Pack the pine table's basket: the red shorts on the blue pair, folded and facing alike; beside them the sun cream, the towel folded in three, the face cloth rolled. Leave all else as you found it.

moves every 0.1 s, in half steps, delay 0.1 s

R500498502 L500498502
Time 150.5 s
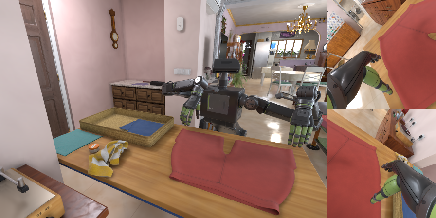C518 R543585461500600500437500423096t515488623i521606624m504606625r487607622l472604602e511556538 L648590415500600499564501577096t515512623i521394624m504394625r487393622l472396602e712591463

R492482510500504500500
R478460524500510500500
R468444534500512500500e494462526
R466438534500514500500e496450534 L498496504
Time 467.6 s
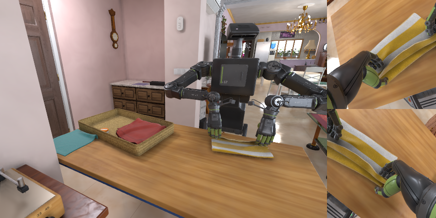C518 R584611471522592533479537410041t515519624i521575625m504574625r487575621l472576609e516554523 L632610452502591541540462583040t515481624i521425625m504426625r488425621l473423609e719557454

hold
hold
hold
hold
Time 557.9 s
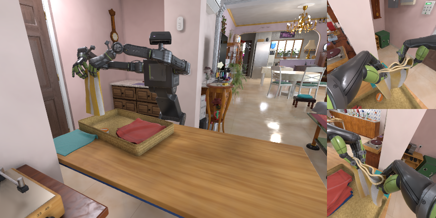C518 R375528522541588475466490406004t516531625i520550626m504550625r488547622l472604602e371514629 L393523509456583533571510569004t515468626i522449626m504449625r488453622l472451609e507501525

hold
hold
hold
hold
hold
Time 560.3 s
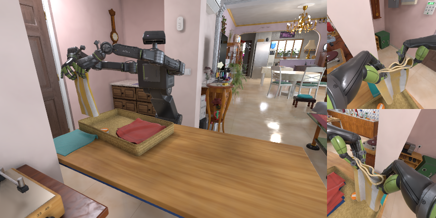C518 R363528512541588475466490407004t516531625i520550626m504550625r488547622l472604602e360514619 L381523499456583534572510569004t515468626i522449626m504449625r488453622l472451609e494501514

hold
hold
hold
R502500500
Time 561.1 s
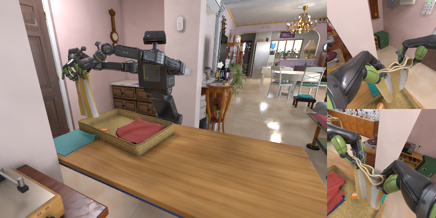C518 R363531513541588476465491407004t516531625i520550626m504550625r488547622l472604602e359515620 L381526500457583535574510567004t515468626i522449626m504449625r488453622l472451609e494503514

R502534510502502498500 L502530508502512500500
R504532508 L502530508502510500500
R504534508502502500500 L504530510500510498500
R504532510 L504528510500510498500
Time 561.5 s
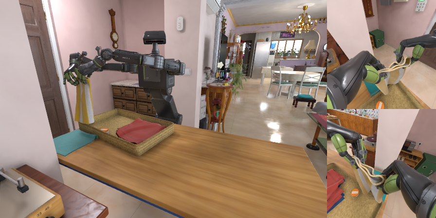C518 R363539515542588476464492407004t516531625i520550626m504550625r488547622l472604602e359518623 L381533502462583540579508560004t515468626i522449626m504449625r488453622l472451609e493508513

R504534510502502500500 L502528508502512498500
R502534508 L502530508502512498500
R502534508504500500500 L502530510502510500500
R502534508504502500500 L504530508500510500500
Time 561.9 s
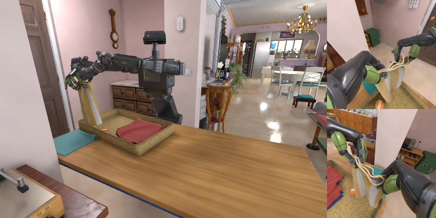C518 R363547516541588477463493407004t516531625i520550626m504550625r488547622l472604602e359520625 L381540503466584543584506554004t515468626i522449626m504449625r488453622l472451609e492513514

R504526506 L504524506500510498500
R504512504
hold
L506496502
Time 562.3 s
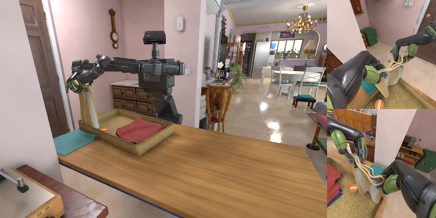C518 R363552517541588478462494408004t516531625i520550626m504550625r488547622l472604602e358522626 L381544504469584545587505549004t516468626i522448626m504449625r488453622l472451609e490517514

hold
hold
hold
R500496500
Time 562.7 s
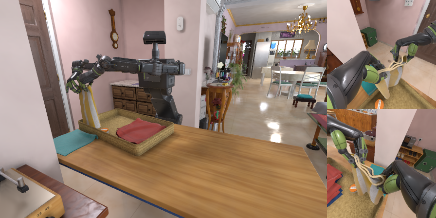C518 R363552517541588478462494408004t516531625i520550626m504550625r488547622l472604602e358522626 L381544504469584545587505549004t516468626i522448626m504449625r488453622l472451609e490517514

hold
hold
hold
R504498502
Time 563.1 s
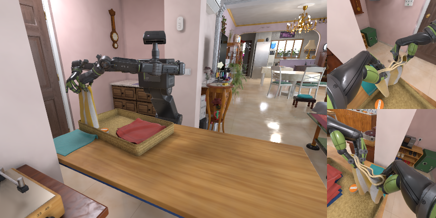C518 R363552517541588478462494408004t516531625i520550626m504550625r488547622l472604602e359522626 L381544504469584545587505549004t516468626i522448626m504449625r488453622l472451609e490517514

hold
hold
hold
hold
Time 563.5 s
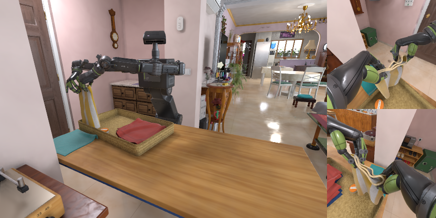C518 R363552517541588478462494408004t516531625i520550626m504550625r488547622l472604602e359522626 L381544504469584545587505549004t516468626i522448626m504449625r488453622l472451609e490517514

hold
hold
hold
hold
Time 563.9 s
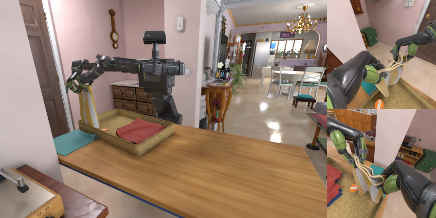C518 R363552517541588478462494408004t516531625i520550626m504550625r488547622l472604602e358522626 L381544504469584545587505549004t516468626i522448626m504449625r488453622l472451609e490517514

hold
hold
hold
hold
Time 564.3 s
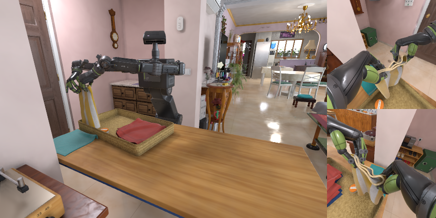C518 R363552517541588478462494408004t516531625i520550626m504550625r488547622l472604602e358522626 L381544504469584545587505549004t516468626i522448626m504449625r488453622l472451609e490517514

hold
hold
hold
hold
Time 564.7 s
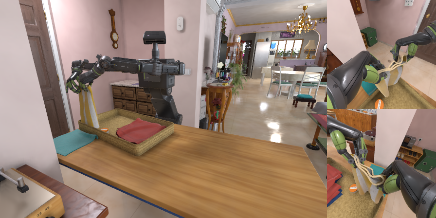C518 R363552517541588478462494408004t516531625i520550626m504550625r488547622l472604602e358522626 L381544504469584545587505549004t516468626i522448626m504449625r488453622l472451609e490517514

hold
hold
hold
hold
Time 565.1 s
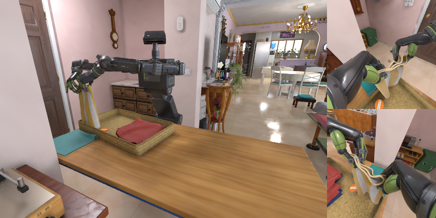C518 R363552517541588478462494408004t516531625i520550626m504550625r488547622l472604602e358522626 L381544504469584545587505549004t516468626i522448626m504449625r488453622l472451609e490517514

hold
hold
hold
R504504492498500500500 L506504492500494502500
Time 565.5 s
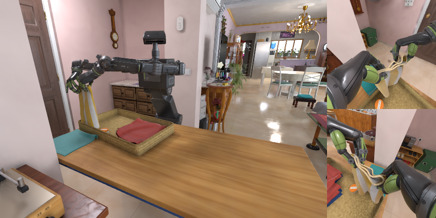C518 R363552517541588478462494408004t516531625i520550626m504550625r488547622l472604602e358522626 L381544504469584545587505549004t516468626i522448626m504449625r488453622l472451609e490517514

R504512482 L506512482498488504500
R504518478496498502500e502502480 L506516478498486504500e508502494
R504518480 L506514480498488504500
R504518490496500502500 L506516490498492504500
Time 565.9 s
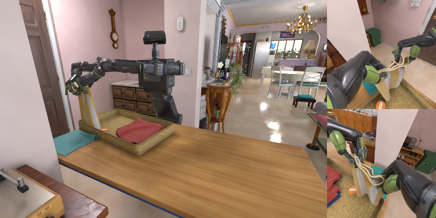C518 R363555513541588476463492408004t516531625i520550626m504550625r488547622l472604602e359523624 L381547500464584541582508556004t515468626i522448626m504449625r488453622l472451609e492518513

R504522500 L506522500
R504522506498500502500 L504524504
R506522506498500502500 L506522508498500502500
R510520516 L512520518
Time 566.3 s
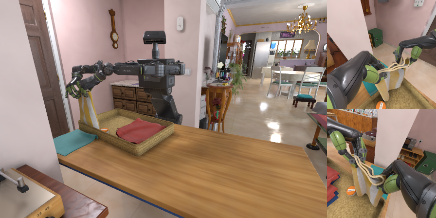C518 R363560513540588474463490408004t516531625i520550626m504550625r488547622l472604602e359524624 L381553500462583540581510558004t515468626i522448626m504449625r488453622l472451609e494520511

R516518530498500500500 L518516530500502502500m500505498
R520516538 L522514536500504502500
R520514538498500500500 L522514538498504502500e522494490
R518516536 L520514538498504502500e520492492
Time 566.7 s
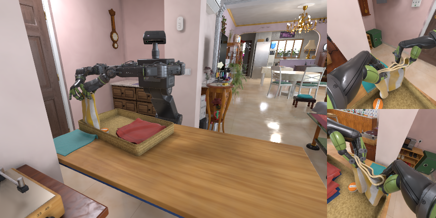C518 R366565518540588473463489408004t516531624i520550626m504550625r488547622l472604602e358526630 L384557506461583540582511557004t515468626i522448626m504449625r488453622l472451609e499521509

R518518536498500502500 L518516536
R518520534 L518518536500502502500
R520524534500498502500 L520522534500502502500
R520524532498496502500 L522524534498504502500
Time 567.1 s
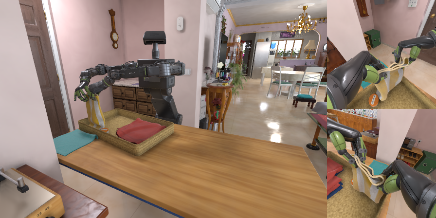C518 R370570526539588472463487408004t516531624i520550626m504550625r488547622l472604602e359527638 L387562513460583540582513555004t516468626i522448626m504449625r488453622l472451609e503519507

R520524534 L522524534
R520524534498498502500 L520524534500502502500
R520526534 L520526536500502502500
R520526534500498502500m501495498 L520526536498502502500
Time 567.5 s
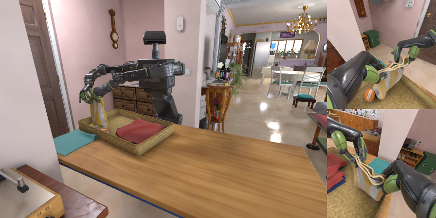C518 R373575533538588471464485408004t516531624i520550626m504550625r488547622l472604602e360528645 L391568521460583540583514553004t516468626i522448626m504449625r488453622l472451609e506521505

R518522532500496502500 L520522532498504502500
R512512520 L514512520
Ri500489496
hold
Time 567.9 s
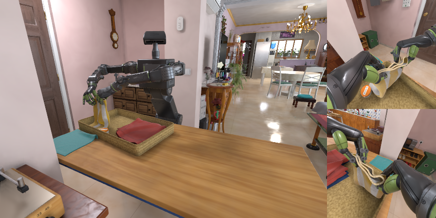C518 R376579538538588472466485407004t517531625i520550626m505550625r488547622l472604602e361528650 L394572526460583540584516552004t516468626i522448626m504449625r488453622l472451609e508524505

Rt500519494
hold
hold
hold
R514510514498500502500 L516512516500500502500
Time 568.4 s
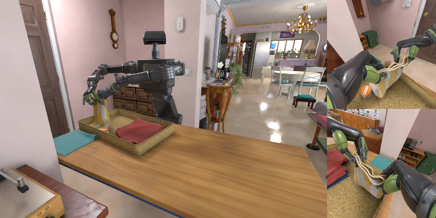C518 R376580538538588472466485407004t517531625i522550625m505550626r488547622l472604602e361528650 L394572526460583540584516552004t516468626i522448626m504449625r488453622l472451609e508524504

R524526528498498504500 L526526530498500502500
R530532536498496504500 L532532538498500502500
R532528534498496504500 L532530538498500504500
R530528534498496504500 L532530536e520540500
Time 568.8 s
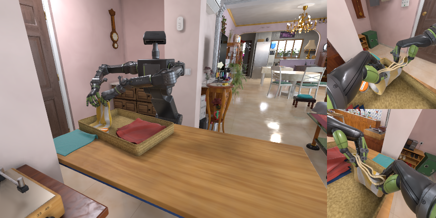C518 R380585544537588471468483407004t517531625i522550625m505550626r488547622l472604602e362528653 L399577532459583539584518552004t516468626i522448626m504449625r488453622l472451609e512531504

R530530532498496506500 L530530534498500502500
R530532530498496506500 L530532532498500502500
R530534530498494508500 L530536532498500504500
R528534530498494508500 L530534532498500504500
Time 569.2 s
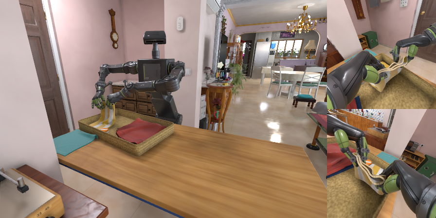C518 R386592550534589471472480406004t517531625i522550625m505550626r488547622l472604602e363528657 L405585539457582537583520552004t516468626i522448626m504449625r488453622l472451609e516541504

R530534530496494508500 L530534532498500504500
R530534530496492510500 L530534534498500504500
R528534528498494510500 L530534532498500504500
R522528522498496508500 L524528524498500504500
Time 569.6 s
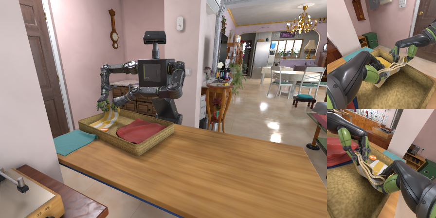C518 R392600557529591470478476406004t518531625i522550625m505550626r488547622l472604602e364528659 L411593546455582536582523551004t516467626i522448626m504449625r488453622l472451609e521552507

R518520516498496506500 L518522518e512524510
R514518512500496506500 L516520516498502502500e510518508
R512518512500496508500 L516522514e510522510
R512518512498496508500 L516522516500500502500e512524512
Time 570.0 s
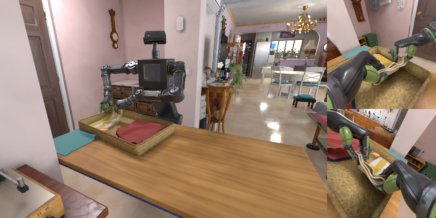C518 R395605560526592470481474405004t518531625i522550625m505550626r488547622l472604602e364530660 L414598550453581535582526551004t516467626i522448626m504449625r488453622l472451609e525559509

R514518512498496506500 L516520516e512524512
R514518512498496506500 L516520516498500502500e512524512
R512516512500496506500 L514518514e512522512
R508508508500498504500 L510510508500500502500e506512508
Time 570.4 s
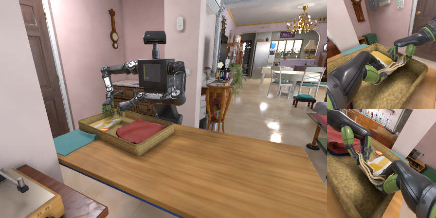C518 R397610562522593469485472405004t518531625i522550625m505550626r488547622l472604602e365531659 L417603553452581534582527551004t516467626i522448626m504449625r488453622l472451609e527565512

hold
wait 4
L502496500
hold
hold
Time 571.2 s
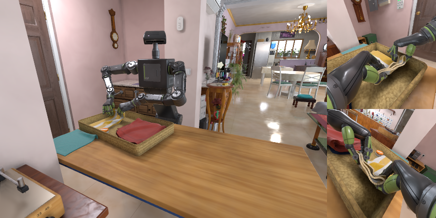C518 R398610563522593470486472405004t518531625i522550625m505550626r488547622l472604602e365532659 L418604553452580534582527551004t516467626i522448626m504449625r488453622l472451609e528566513

hold
R506500508494506504500 L508502506496502506500
R512502512488510506500 L514504514492502512500
R516502514486512508500 L518506516490500514500
R514500512486512508500 L516506514492500514500
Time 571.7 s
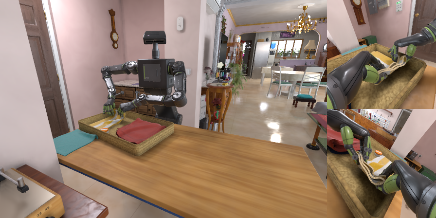C518 R398611564518592465483468407004t518531625i522550626m505550626r488547622l472604602e365532660 L418605555449579532581532549004t516467626i522448626m504449625r488453622l472451609e531569515

R510498508490508504500 L512504508
L506500504498500502500
hold
Rm500494497
